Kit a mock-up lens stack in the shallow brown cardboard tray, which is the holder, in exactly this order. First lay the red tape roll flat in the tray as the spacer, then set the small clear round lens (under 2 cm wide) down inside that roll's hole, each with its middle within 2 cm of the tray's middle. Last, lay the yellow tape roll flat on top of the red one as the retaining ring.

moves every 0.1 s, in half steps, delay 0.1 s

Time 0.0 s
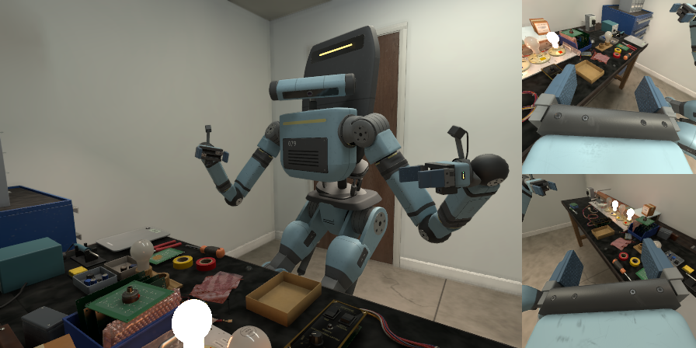C507 R453520525535508407409480464094e459585639 L588531422400507505505503600094e651589497

hold
R500496500 L500496500
R500488500e500488500 L500486500e500488500
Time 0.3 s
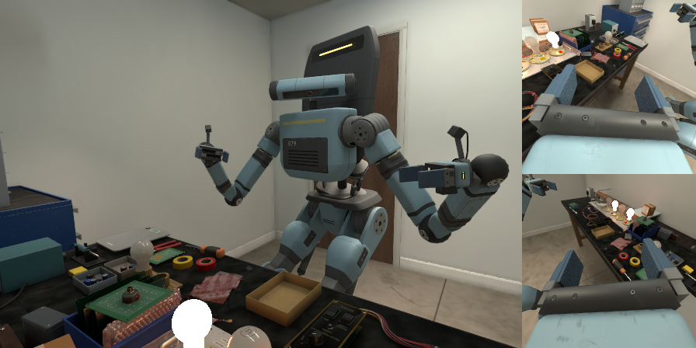C507 R453520525535508407409480464094e459584639 L588530422400507505505503600094e651589497

R500474500e501474502 L500474500e500472500
R500462500e500462500 L500464500e501462502
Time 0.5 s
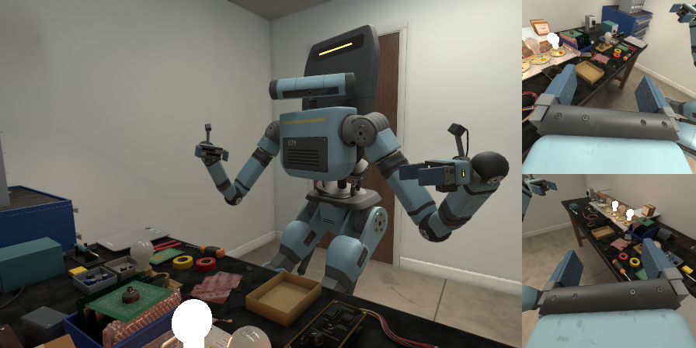C507 R453517525535507407409480464094e459582639 L588527422400507505505503600094e651586497

R500454500e497458499 L500454500e501458497
R500448500e495454496 L500448500e501456493
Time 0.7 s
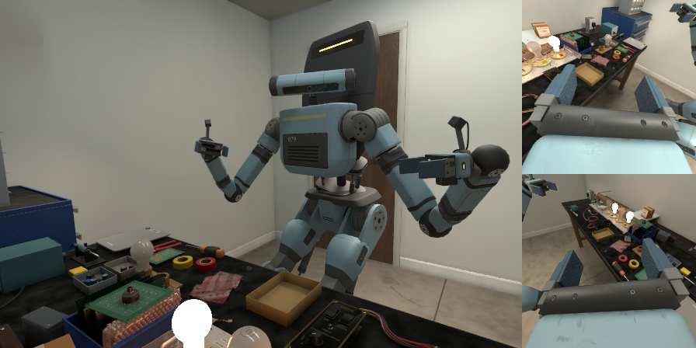C507 R453512525535507407409480464094e458577639 L588522422400507505505503600094e651581496

R500454500e496456497 L500454500e501458497
R500460500e500460500 L500460500e500460500
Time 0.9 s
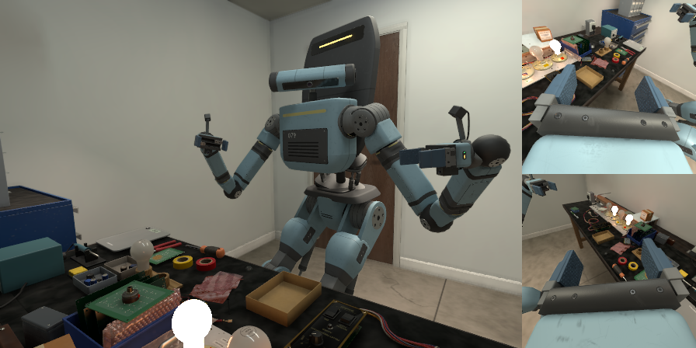C507 R453507525535508407409480464094e458572638 L588517422400507505505503600094e651576496

R500460500e500460500 L500462500e500460500
R500462500e501460502 L500462500e499460503
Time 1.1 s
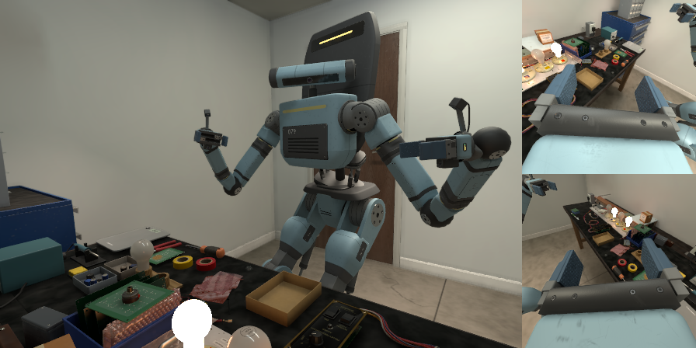C507 R453501525535508407409480464094e458567638 L588511422400507505505503600094e651572496

R502460499e500460500 L500460500e500458500
R500462500e503462501 L500462500e501460502
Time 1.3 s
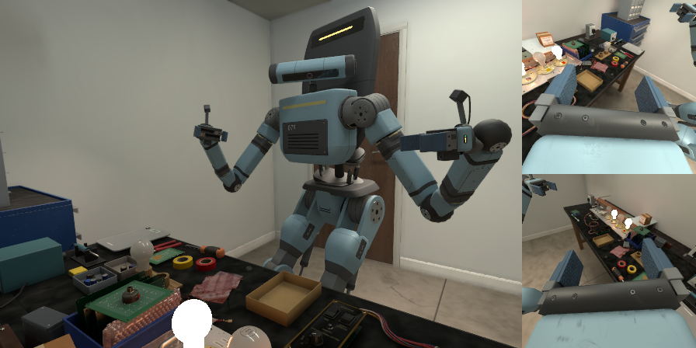C507 R453498525535508407409480464094e458563638 L588508422400507505505503600094e651568496

R500458500e500460500 L500460500e500460500
R500460500e500460500 L500460500e498460501
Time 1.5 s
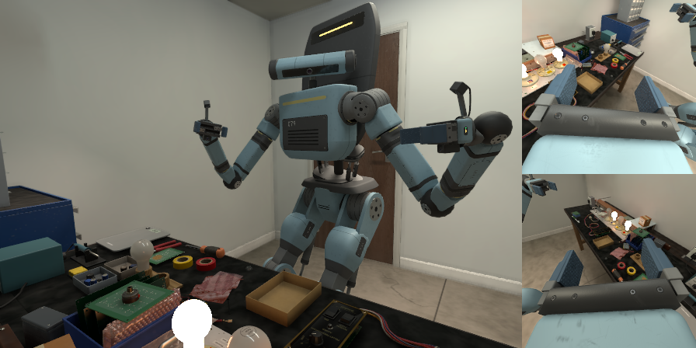C507 R453492525535507407409480464094e458558638 L588503422400507505505503600094e651563496

R500460500e501460502 L500460500e500460500
R500460500e500460500 L500460500e500460500
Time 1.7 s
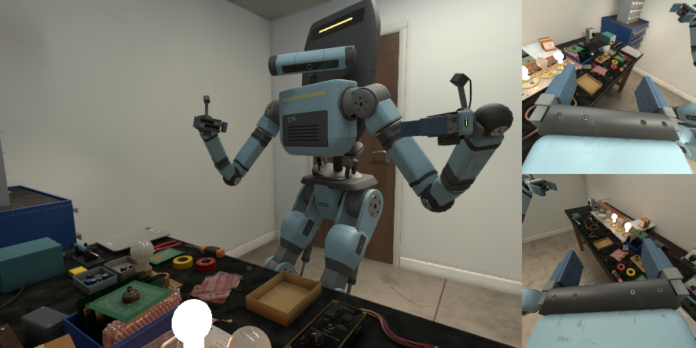C507 R453488525535507407409480464094e458554638 L588498422400507505505503600094e651559496

R500460500e500460500 L500460500e500460500
R500464500e503462501 L500462500e499460503
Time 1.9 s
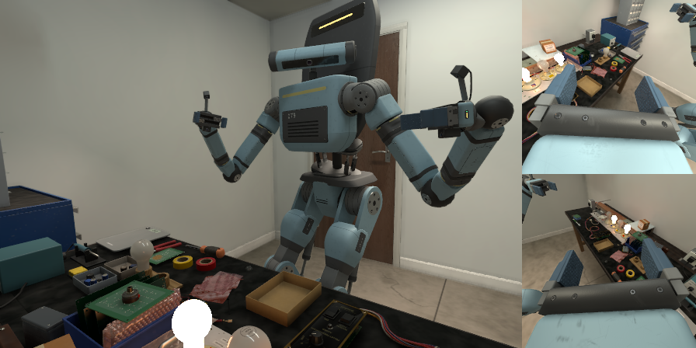C507 R453483525535508407409480464094e458549638 L588494422400507505505503600094e651554496

R500472500e507466505 L500472500e497464508
R500484500e507478505 L500484500e497476508
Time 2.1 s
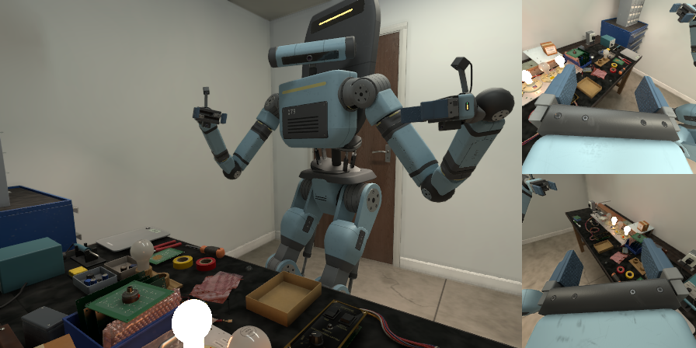C507 R453481525535507407409480464094e459545639 L588491422400507505505503600094e651550497

hold
R500500500
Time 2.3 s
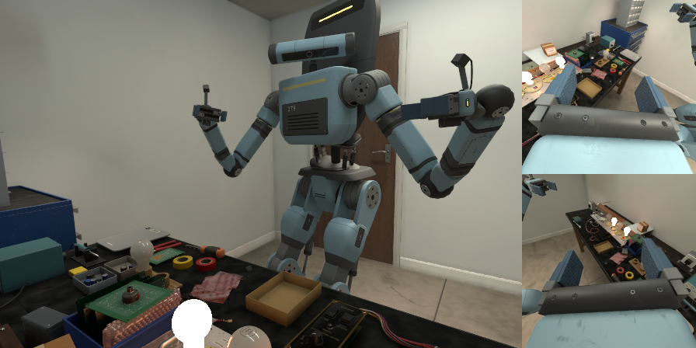C507 R454481525535508407409480464094e459544639 L588491422400507505505503600094e651549497

hold
hold
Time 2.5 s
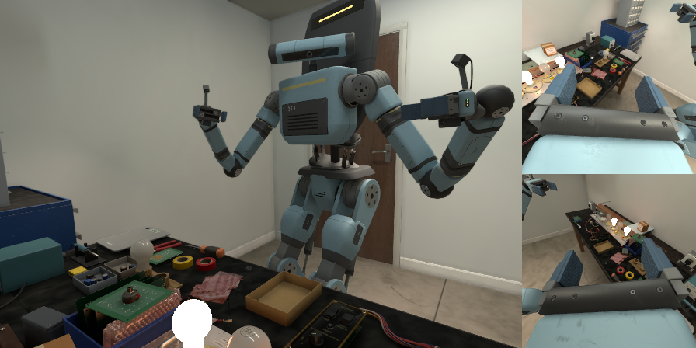C507 R453480525535508407409480464094e459545639 L588491422400507505505503600094e651549497

hold
L487506505499500498473
L468516507499502498500
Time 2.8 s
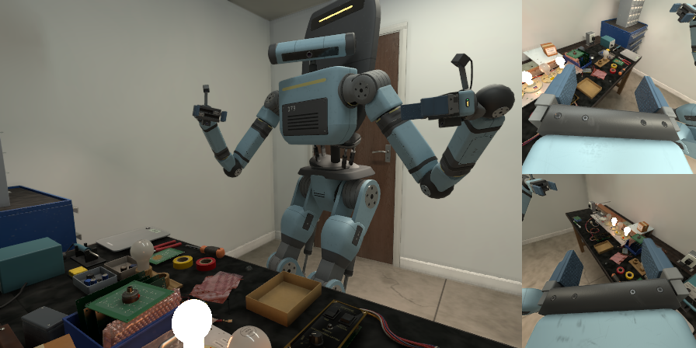C507 R454480525535508407409480464094e459545639 L587491423400508505505503600094e651549497

L446528512500504496500
L429536516499504494500
